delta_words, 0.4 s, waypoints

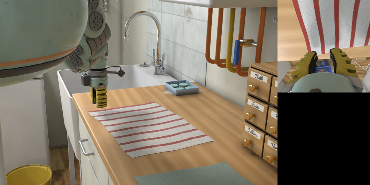R -143 415 1176, 1 100 -1, 42 -1 -91, 34. Camera 470, 0 31 95, 100 0 0

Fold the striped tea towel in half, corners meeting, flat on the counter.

R left 34 down 13 away 36 tipleft 1 close 2
